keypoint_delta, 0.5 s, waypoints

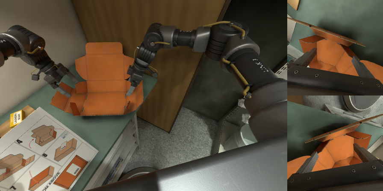R -73 504 445, -42 90 -13, 0 -15 -99, 108. L -378 504 436, 43 90 -11, -6 15 99, 108. Base. Camera 1389, 0 80 60, 100 0 0

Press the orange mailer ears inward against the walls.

R500509484499497506500504505 L501510484498497508500504507
